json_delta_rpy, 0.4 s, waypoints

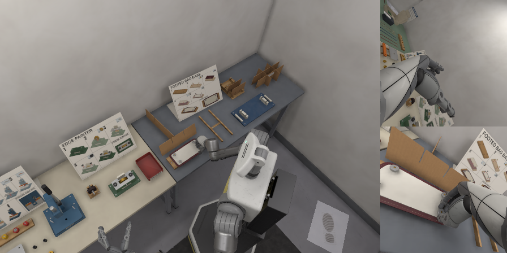R 394 -303 45, 0 0 -100, 80 -61 0, 12, tips 16 35 134, 25 64 135, 6 63 135, -11 47 60. L 508 451 488, 57 -81 17, -82 -57 2, 104, tips 9 10 133, 25 -112 135, 7 -113 135, -11 -113 131. Base. Camera 146 596 1735, 19 -51 -84, -91 -41 4

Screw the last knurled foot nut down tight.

{"right": {"position": {"x": 0.3, "y": 1.5, "z": -0.4}, "rotation": {"roll": -0.1, "pitch": 0.0, "yaw": -0.3}, "grip": 0.14, "thumb": {"thumb_x": -0.2, "thumb_y": -1.9, "thumb_z": 0.1}, "index": {"index_x": 0.0, "index_y": 1.0, "index_z": 0.0}, "middle": {"middle_x": 0.0, "middle_y": 1.0, "middle_z": 0.0}, "ring": {"ring_x": 0.0, "ring_y": 0.1, "ring_z": 0.0}}, "left": {"position": {"x": 0.4, "y": 0.5, "z": -0.3}}}
